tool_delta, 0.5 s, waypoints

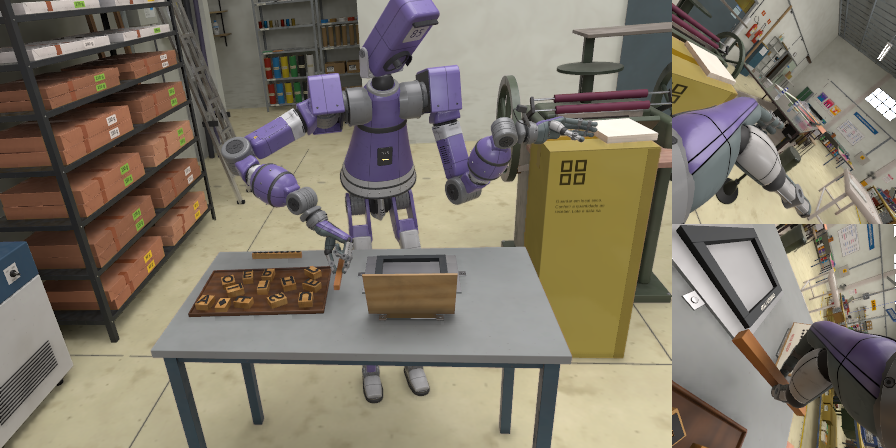R -52 718 1264, -6 86 -51, 99 0 -11, 4, tips 15 32 124, 16 57 126, 7 45 63, -10 43 56. L 667 433 1424, 77 14 -62, -63 6 -77, 96, tips 15 12 123, 21 -106 124, 4 -106 125, -13 -107 122. Base. Camera 820, -4 42 91, 100 9 0

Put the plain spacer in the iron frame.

R551561470466501442496t501513496i502487495m500499500r500500500 L500500500 B500500500
